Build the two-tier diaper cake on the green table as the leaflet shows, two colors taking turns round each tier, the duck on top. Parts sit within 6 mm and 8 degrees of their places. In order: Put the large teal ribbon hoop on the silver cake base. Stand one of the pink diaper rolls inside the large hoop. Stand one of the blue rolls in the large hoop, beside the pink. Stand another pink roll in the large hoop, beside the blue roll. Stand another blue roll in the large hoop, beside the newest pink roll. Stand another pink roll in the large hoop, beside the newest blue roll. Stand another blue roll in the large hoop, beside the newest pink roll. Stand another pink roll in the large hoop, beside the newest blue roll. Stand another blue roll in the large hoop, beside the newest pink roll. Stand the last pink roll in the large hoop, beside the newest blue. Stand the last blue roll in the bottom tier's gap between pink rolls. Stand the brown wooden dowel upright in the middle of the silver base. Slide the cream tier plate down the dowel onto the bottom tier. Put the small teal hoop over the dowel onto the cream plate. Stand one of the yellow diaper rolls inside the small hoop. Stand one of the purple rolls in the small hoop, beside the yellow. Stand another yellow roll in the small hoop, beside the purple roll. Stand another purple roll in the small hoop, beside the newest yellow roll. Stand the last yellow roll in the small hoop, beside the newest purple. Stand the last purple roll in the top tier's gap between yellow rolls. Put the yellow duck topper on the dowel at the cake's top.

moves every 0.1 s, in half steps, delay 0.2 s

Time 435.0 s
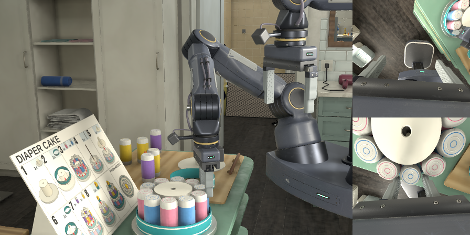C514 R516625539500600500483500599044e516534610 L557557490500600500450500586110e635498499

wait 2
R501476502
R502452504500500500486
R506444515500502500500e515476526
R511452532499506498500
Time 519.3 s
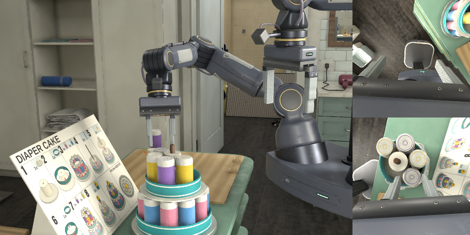C514 R486593546503594466400500493046e517540637 L557557490500600500450500586110e635499499

R491512595513534499500e543472549
R490520593513536499500e542474543
R490522589512536497500e537478536
R491524591512538497500e537480532
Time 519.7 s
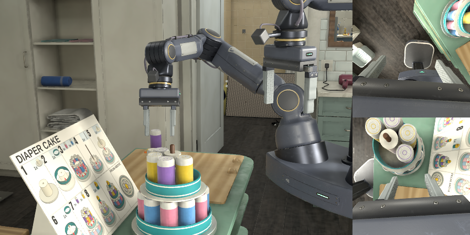C514 R484592565496596473401500515059e527532649 L557557490500600500450500586110e635498499

R490522589512536497500e535482526
R490524593511536495500e534484523
R491524591510536493500e528486521
R491522591510538493500e525490518
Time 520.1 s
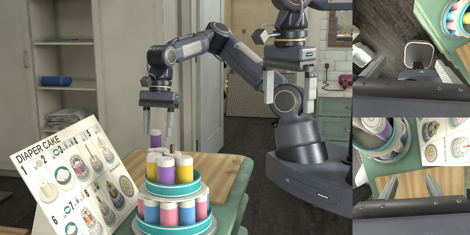C514 R481597584492598483409500541059e535528656 L557557490500600500450500586110e635499499

R491522591510538493500e520492516
R491522591510536493500e517496514
R490524589509536492500e512500512
R492526588509536492500e507506512
